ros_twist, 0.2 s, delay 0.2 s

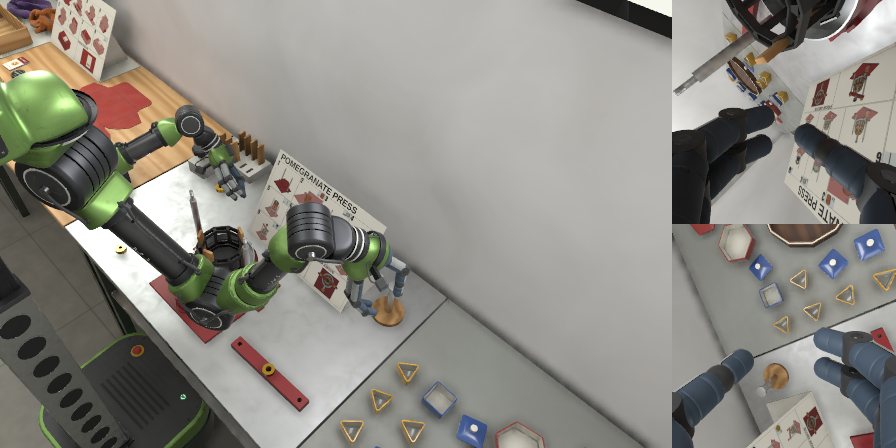R 354 -713 477, 14 -36 -92, -88 38 -28, 42, tips 0 -30 145, 12 29 147, -12 29 146. L 502 -134 242, -21 -84 -50, 74 20 -64, 14, tips 0 16 145, 12 -15 147, -12 -15 147. Base. Camera -144 -953 1291, 53 39 -75, 65 -76 6

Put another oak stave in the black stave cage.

right_twist: {linear: {x: 0.000, y: 0.000, z: 0.000}, angular: {x: 0.00, y: 0.00, z: 0.00}}
right_gripper: {position: 0.042}
right_thumb: {thumb_x: 0.000, thumb_y: 0.000, thumb_z: 0.000}
right_index: {index_x: 0.000, index_y: 0.000, index_z: 0.000}
right_middle: {middle_x: 0.000, middle_y: 0.000, middle_z: 0.000}
left_twist: {linear: {x: 0.144, y: 0.159, z: -0.013}, angular: {x: -0.59, y: 0.87, z: 1.08}}
left_gripper: {position: 0.014}
left_thumb: {thumb_x: 0.000, thumb_y: 0.000, thumb_z: 0.000}
left_index: {index_x: 0.000, index_y: 0.000, index_z: 0.000}
left_middle: {middle_x: 0.000, middle_y: 0.000, middle_z: 0.000}
cmd_vel: {linear: {x: 0.000, y: 0.000}, angular: {z: 0.00}}
